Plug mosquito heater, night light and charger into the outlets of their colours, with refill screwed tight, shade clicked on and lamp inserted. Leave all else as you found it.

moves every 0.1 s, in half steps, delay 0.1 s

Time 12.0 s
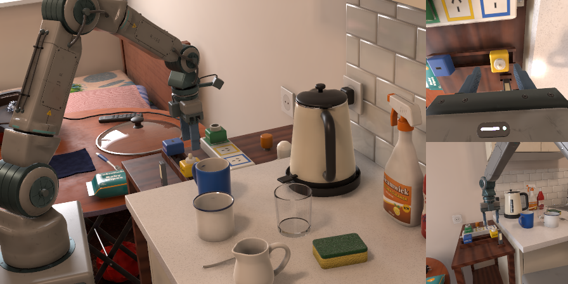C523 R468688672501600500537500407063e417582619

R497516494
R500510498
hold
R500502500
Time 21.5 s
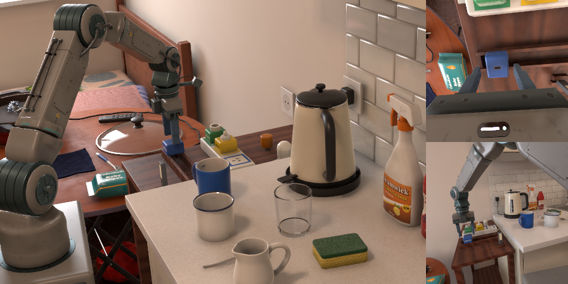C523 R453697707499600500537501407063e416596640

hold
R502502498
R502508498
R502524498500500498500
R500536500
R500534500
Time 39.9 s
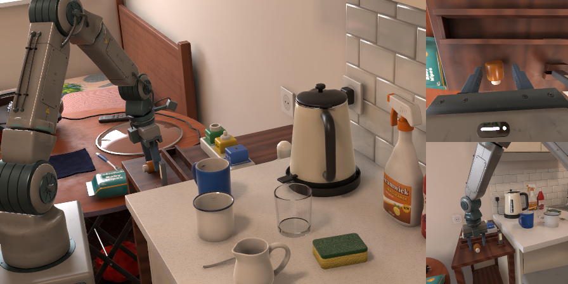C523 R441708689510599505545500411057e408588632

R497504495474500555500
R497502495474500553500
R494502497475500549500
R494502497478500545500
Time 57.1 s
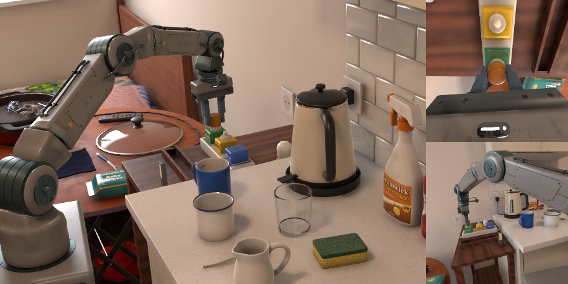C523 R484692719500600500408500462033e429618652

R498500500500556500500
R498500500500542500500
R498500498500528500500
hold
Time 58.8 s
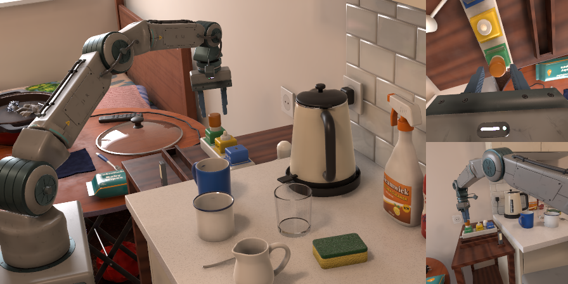C523 R484684719503600499402503481049e427617651

R579494469495406491500
R575502470495406491506
R573508472495406491500
R572514474495406491508
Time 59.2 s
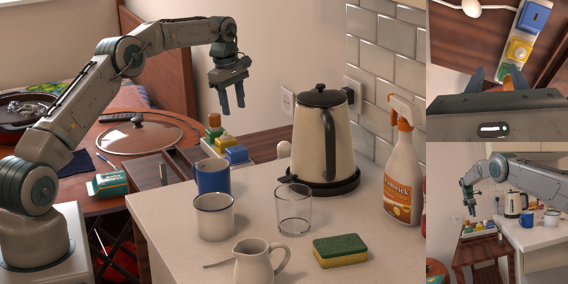C523 R500681713510600500434506425051e436618647

R570516473495406489500
R571520472495406489505
R573526472495406491500
R572534474495408491500
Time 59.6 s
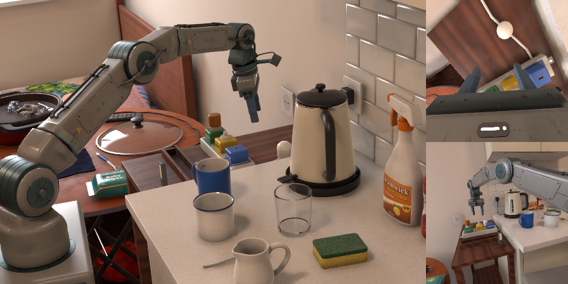C523 R515685707515599505497506400064e444620642

R570542475495414491500
R555544479497430492500
R538542485499450494500
R519534493499472496500
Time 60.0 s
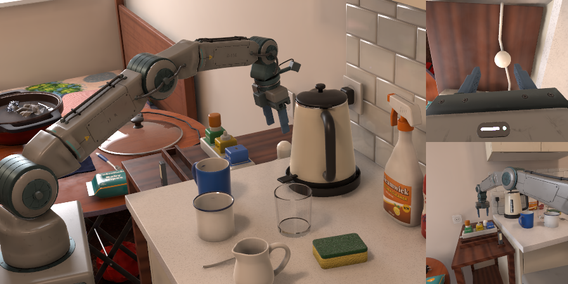C523 R529693702516598512554501416064e454628637

R506524497498488498500
R500516500
R500508498
hold
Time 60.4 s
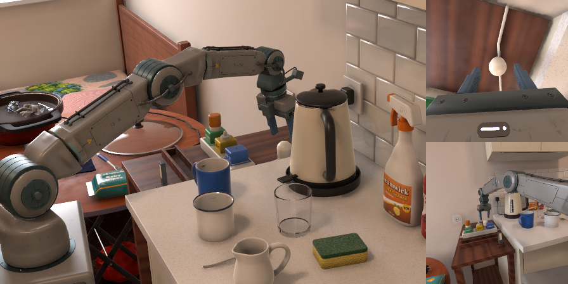C523 R531699701516598513565500424064e456631636

R500500500
hold
R500500500
hold
R500502500
R500508500
R500524500
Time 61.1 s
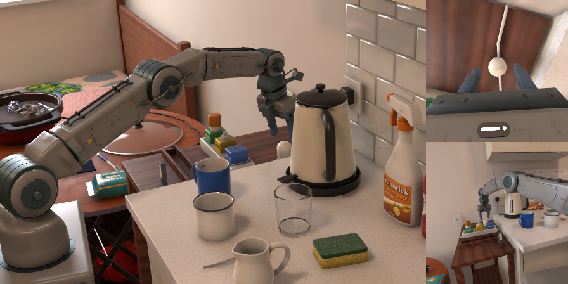C523 R531699701516598513564500424064e456631636

R500544498
R500550498
R500542500
R500526500
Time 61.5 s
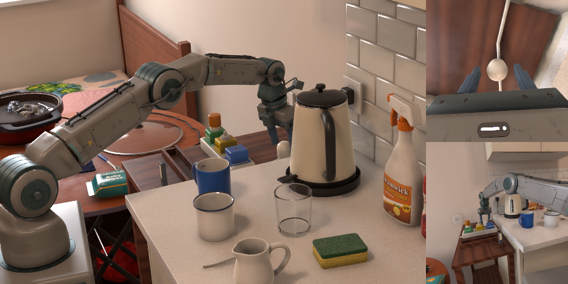C523 R531707701516598513564500424064e457633637

R500514500
R500504500
hold
R500500500500500500469
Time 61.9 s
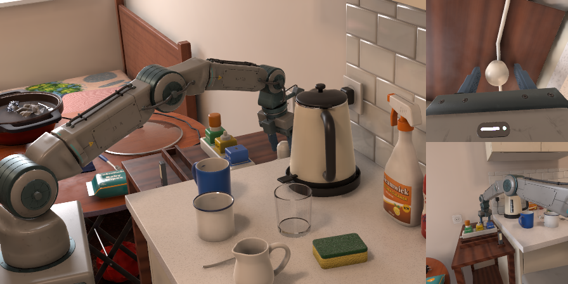C523 R532711701516598513564500424064e457635637

hold
hold
hold
hold
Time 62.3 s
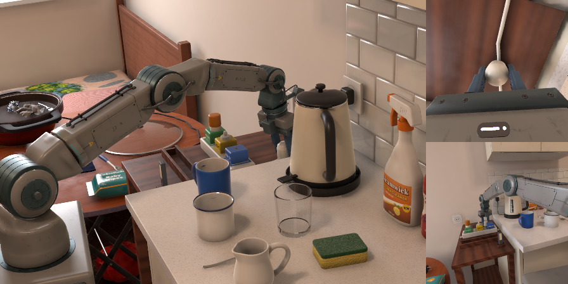C523 R532711701516598513564500424040e457635637

R498496500500500500492
R496488499
R486470500500504500500
R472452500500508500500
R450436499500512500500
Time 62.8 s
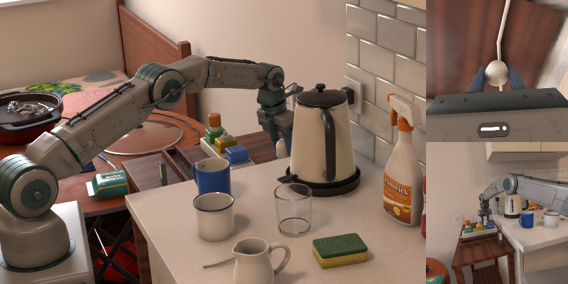C523 R530708701516598513564500423040e456632637

R434428499500516500500
R421428499500520502500
R417434501500522502500
R411442502500522502500
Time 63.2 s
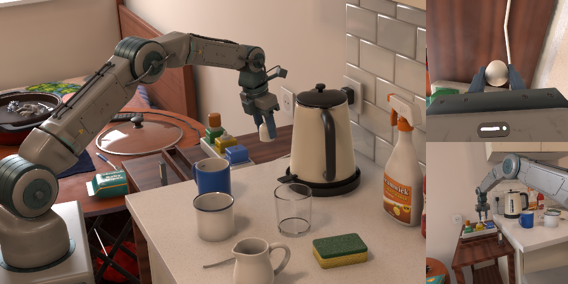C523 R520696701518598512556500417040e446614635

R409450499500520500500
R411470500500518500500
R421494501498514500500
R445518502498510502500
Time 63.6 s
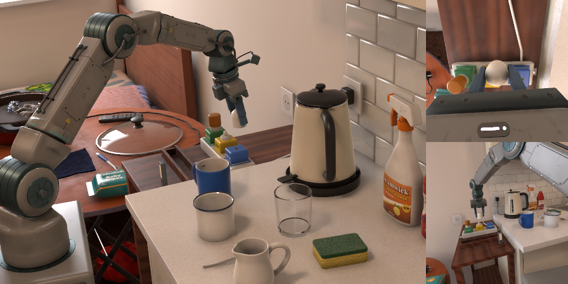C523 R499684701519598509542500409040e432600633

R472530500500506502500
R490530499
R498520500
R498512502
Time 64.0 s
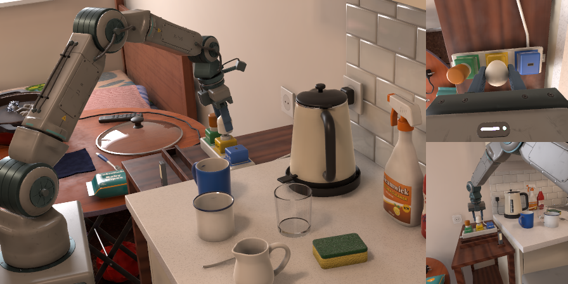C523 R491689701519598508537500407040e428598634

R500506500
hold
hold
hold
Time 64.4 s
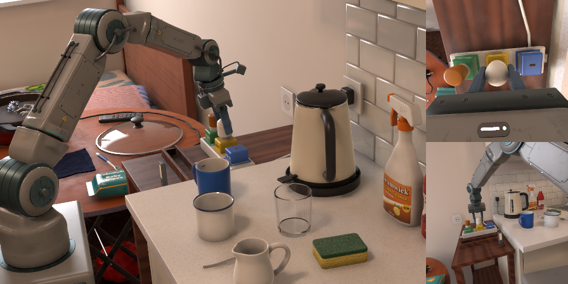C523 R491691701519598508537500407040e428598635

hold
R502502500500500498500
R502506500
R500510500
R500510500
R500510500
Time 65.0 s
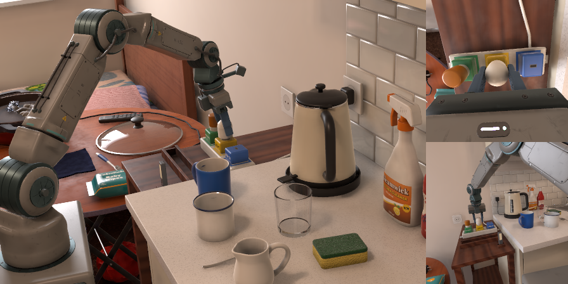C523 R491692701520598508537500407040e428599635

R500512500
R500512498
R500512498
R500516498
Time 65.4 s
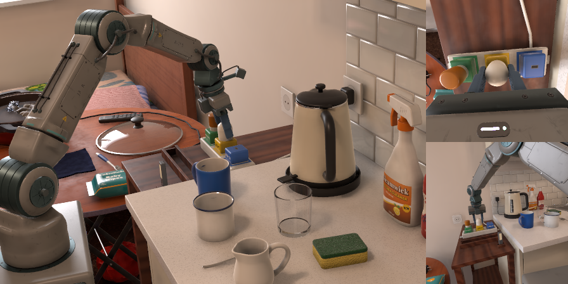C523 R491693701520598508537500407040e428599636

R500522500
R500526500
R500530500
R500534500
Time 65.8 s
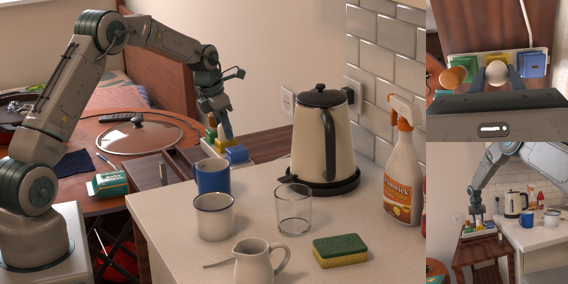C523 R491694701520598508537500407040e428599636

R500540500
R504504503500500500500
R502502500498500502500
hold
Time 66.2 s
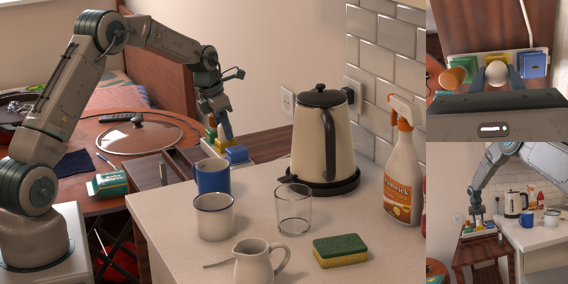C523 R491694701521598508537500407040e428599636

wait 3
R500500500
R500498498
R500496498500500502500
R500496498498500502500
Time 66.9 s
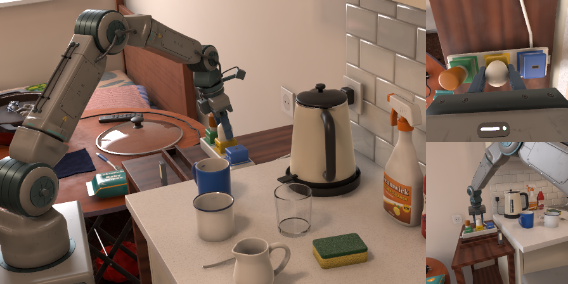C523 R491694701520598508537500407040e428599636

hold
hold
R500496500500500500516
R500498500
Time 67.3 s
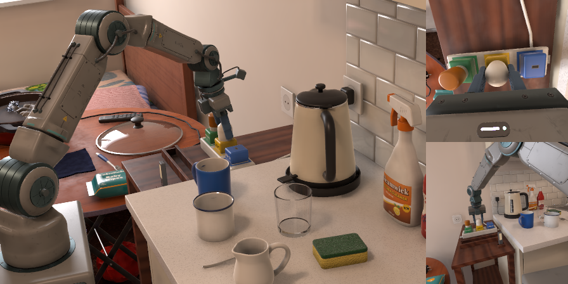C523 R491694701519598508537500407040e428599636

R498496498
R500490500
R500464500
R497440495500500502500
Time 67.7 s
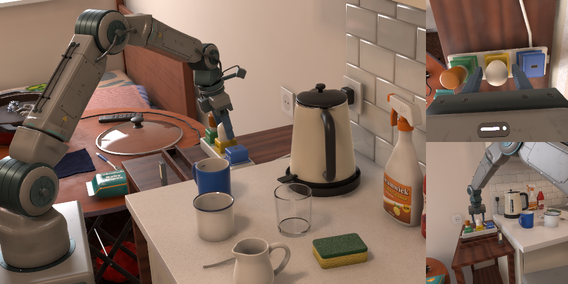C523 R491693701519598508537500407056e428599635

R477432477497500504500
R454442453497500508497
R432466434497500510500
R424486423496500512497
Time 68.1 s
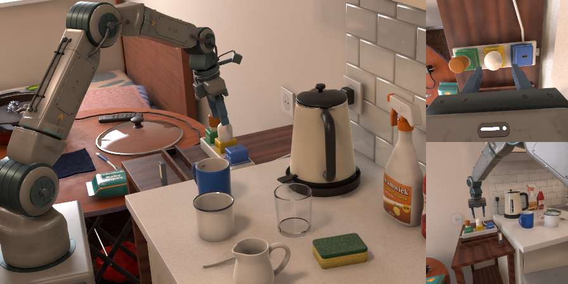C523 R487681697517598507537500407053e424592629

R421504418494500511500
R419510416494500513497
R419516418494500513500
R420518420494500511500
